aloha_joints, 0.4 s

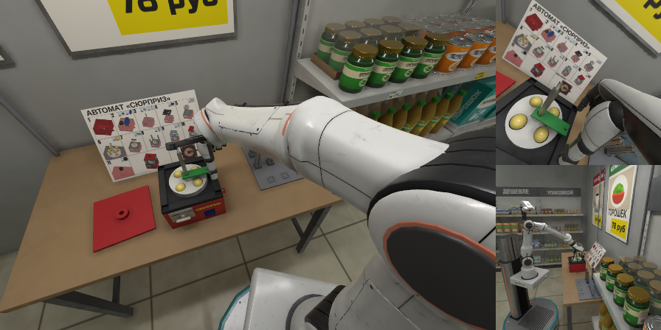R joints -45 2 117 -27 29 23, 467 397 173, -1 2 -100, 87 50 0, 76, tips 22 -11 177, 22 111 178, 9 62 105, -14 57 94, -30 55 84. Torso joints 428. Base. Camera 16 173 722, 63 12 -77, 19 -98 0
[-0.789, 0.042, 2.045, -0.469, 0.509, 0.407, 0.56, 0.022, -0.011, 0.177, 0.022, 0.111, 0.178, 0.009, 0.062, 0.105, -0.014, 0.057, 0.094, -0.030, 0.055, 0.084, 0.428, 0.000, 0.000, 0.000]

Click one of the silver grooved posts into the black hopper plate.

[-0.722, 0.061, 2.018, -0.380, 0.499, 0.278, 0.48, 0.022, -0.003, 0.177, 0.022, 0.100, 0.177, 0.009, 0.062, 0.104, -0.014, 0.057, 0.093, -0.030, 0.055, 0.083, 0.428, 0.000, 0.000, 0.000]
